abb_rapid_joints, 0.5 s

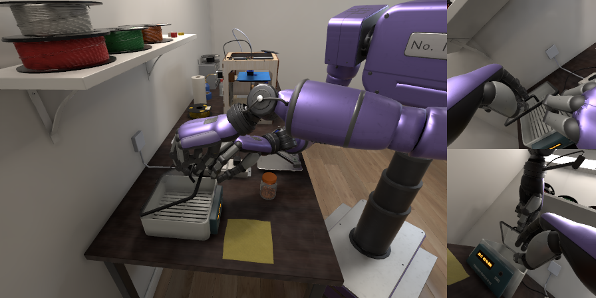R joints -10 12 -5 126 -43 -32 49, 736 -420 891, 79 -19 -59, 57 -13 81, 20, tips 26 59 217, 41 105 219, 11 105 219, -17 70 116, -37 69 105. L joints 84 -16 -86 56 48 -44 39, 840 -421 973, 20 -20 -96, -67 68 -28, 4, tips 26 -67 217, 41 -97 220, 11 -98 220, -17 -73 99, -39 -73 89. Torso joints 461. Camera 1119 126 1420, -51 -68 -53, -79 62 -3
T_ROB_R: MoveAbsJ [-9.7,11.8,-5.1,125.9,-42.7,-31.8,48.5], vmax, fine, tool0;
T_ROB_R: g_MoveTo 20.1;
T_ROB_R: Set_thumb [26.5,58.8,217.4];
T_ROB_R: Set_index [41.2,105.5,219.1];
T_ROB_R: Set_middle [10.6,104.7,219.1];
T_ROB_R: Set_ring [-17.0,70.3,116.0];
T_ROB_R: Set_little [-37.4,68.7,104.5];
T_ROB_L: MoveAbsJ [83.5,-15.6,-85.5,56.0,47.6,-44.3,39.0], vmax, fine, tool0;
T_ROB_L: g_MoveTo 4.3;
T_ROB_L: Set_thumb [26.1,-67.0,217.0];
T_ROB_L: Set_index [41.4,-97.2,220.0];
T_ROB_L: Set_middle [10.7,-97.7,219.7];
T_ROB_L: Set_ring [-17.2,-73.4,98.7];
T_ROB_L: Set_little [-38.6,-72.8,89.2];
Set_torso [461.3];

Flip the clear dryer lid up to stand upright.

T_ROB_R: MoveAbsJ [-9.6,12.0,-4.9,125.6,-42.3,-31.4,48.6], vmax, fine, tool0;
T_ROB_R: g_MoveTo 20.5;
T_ROB_R: Set_thumb [26.3,58.2,217.4];
T_ROB_R: Set_index [41.4,106.2,219.1];
T_ROB_R: Set_middle [10.6,104.9,219.2];
T_ROB_R: Set_ring [-17.0,70.3,116.1];
T_ROB_R: Set_little [-37.0,68.7,104.6];
T_ROB_L: MoveAbsJ [83.5,-15.4,-85.5,56.5,46.8,-44.0,39.6], vmax, fine, tool0;
T_ROB_L: g_MoveTo 0.0;
T_ROB_L: Set_thumb [27.0,-77.1,214.0];
T_ROB_L: Set_index [40.4,-91.3,217.1];
T_ROB_L: Set_middle [10.7,-91.8,216.7];
T_ROB_L: Set_ring [-17.5,-75.1,98.3];
T_ROB_L: Set_little [-38.2,-73.3,89.0];
